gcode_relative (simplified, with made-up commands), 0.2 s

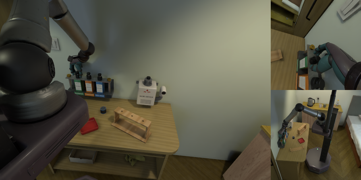R 535 304 210, 4 4 -100, 20 98 4, 44, tips 15 18 125, 24 76 126, 6 76 125, -10 40 66, -21 39 60. Base. Camera -127 -327 676, 79 25 -55, 35 -93 8

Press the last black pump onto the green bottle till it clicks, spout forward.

G91 G1 X-6.4 Y-1.8 Z28.8
